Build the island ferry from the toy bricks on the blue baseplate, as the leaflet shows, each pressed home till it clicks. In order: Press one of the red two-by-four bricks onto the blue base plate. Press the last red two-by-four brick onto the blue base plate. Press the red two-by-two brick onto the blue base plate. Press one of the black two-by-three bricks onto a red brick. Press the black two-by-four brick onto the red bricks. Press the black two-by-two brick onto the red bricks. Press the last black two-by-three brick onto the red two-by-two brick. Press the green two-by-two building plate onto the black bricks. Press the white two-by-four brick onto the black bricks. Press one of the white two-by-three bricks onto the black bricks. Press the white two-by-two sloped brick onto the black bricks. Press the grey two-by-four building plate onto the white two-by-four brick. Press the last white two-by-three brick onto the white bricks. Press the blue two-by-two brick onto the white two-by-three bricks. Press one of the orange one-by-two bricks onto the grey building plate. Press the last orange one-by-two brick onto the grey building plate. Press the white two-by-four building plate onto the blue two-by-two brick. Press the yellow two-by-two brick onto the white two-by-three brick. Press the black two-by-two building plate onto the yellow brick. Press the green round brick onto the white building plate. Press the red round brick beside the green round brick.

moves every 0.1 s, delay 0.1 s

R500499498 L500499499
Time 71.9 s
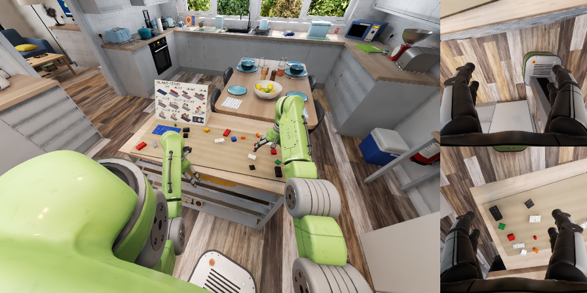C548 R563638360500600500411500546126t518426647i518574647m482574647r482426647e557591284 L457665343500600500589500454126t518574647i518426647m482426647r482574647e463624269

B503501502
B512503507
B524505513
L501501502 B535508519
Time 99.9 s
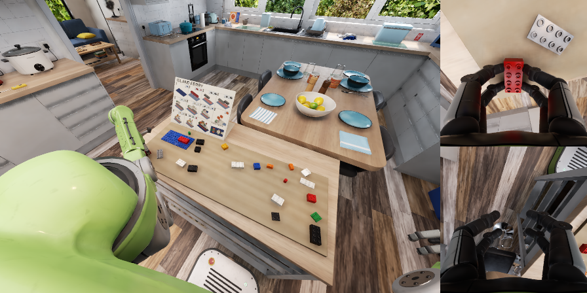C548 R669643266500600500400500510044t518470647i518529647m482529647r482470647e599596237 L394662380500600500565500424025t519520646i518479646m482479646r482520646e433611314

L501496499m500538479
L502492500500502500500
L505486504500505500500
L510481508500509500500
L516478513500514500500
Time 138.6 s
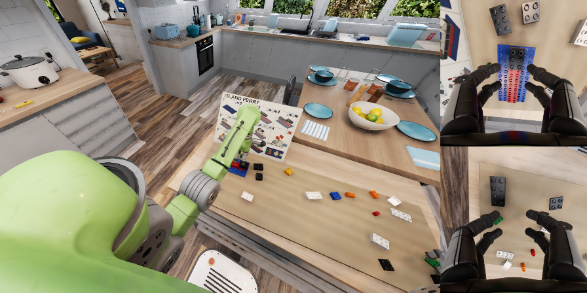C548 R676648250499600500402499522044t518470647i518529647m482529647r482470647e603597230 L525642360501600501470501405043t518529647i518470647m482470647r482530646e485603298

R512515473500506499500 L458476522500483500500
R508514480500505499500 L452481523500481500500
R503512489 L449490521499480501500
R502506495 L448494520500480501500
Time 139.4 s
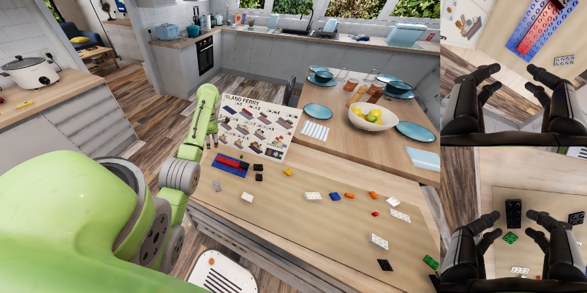C548 R681656241500600500404500528044t518470647i518529647m482529647r482470647e606600227 L488635375501600500522500402043t518529647i518470647m482470647r482530646e473595303

L445499507500480500500e481500503
L444500504500480500500e481499501
L445500501500480501500e481500500
L446500499500480501500e482501500
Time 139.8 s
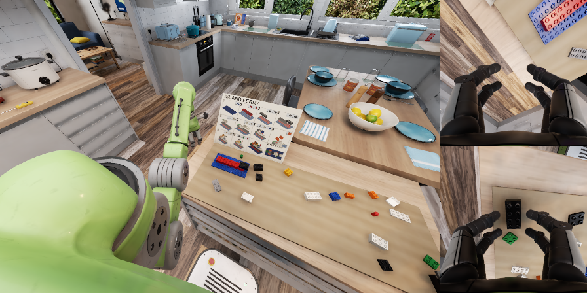C548 R681656241500600500404500528044t518470647i518529647m482529647r482470647e606600227 L465635378501600500549499413043t518529647i518470647m482470647r482530646e465596304

L451499497500482501500e483504501
L456500495500484501500
L465500495500487501500
L473499496501490500500
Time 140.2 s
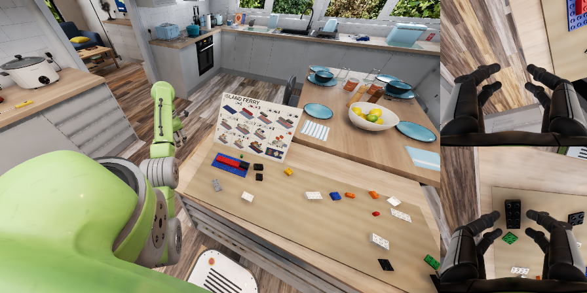C548 R681655242500600500404500528044t518470647i518529647m482529647r482470647e606600227 L446635377500600500569499427043t518529647i518470647m482470647r482530646e457596305

L482499497501493500500
L489499497500496501500
L495500498
L498500499
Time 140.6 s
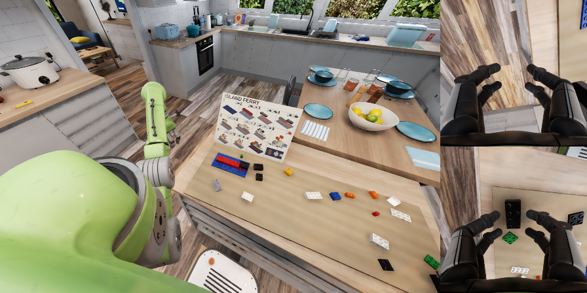C548 R681655242500600500404500528044t518470647i518529647m482529647r482470647e606600227 L440634376500600500575500434043t518529647i518470647m482470647r482530646e455595304

L499500499500500500500
hold
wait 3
R500500499
hold
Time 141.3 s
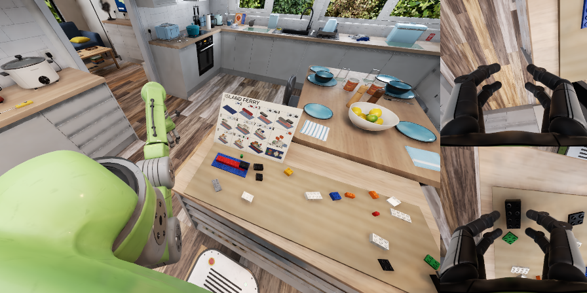C548 R681655242500600500404500528044t518470647i518529647m482529647r482470647e606600227 L440634376500600500575500434043t518529647i518470647m482470647r482530646e454595304

hold
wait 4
R499500499
R498501498
R498504498
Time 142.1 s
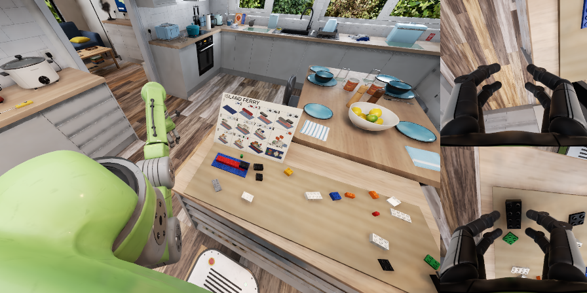C548 R682655241500600500404500528044t518470647i518529647m482529647r482470647e606600227 L440634376500600500575500434043t518529647i518470647m482470647r482530646e454595304

R498506498499501500500
R498509498
R499510499500500500500
R499510499
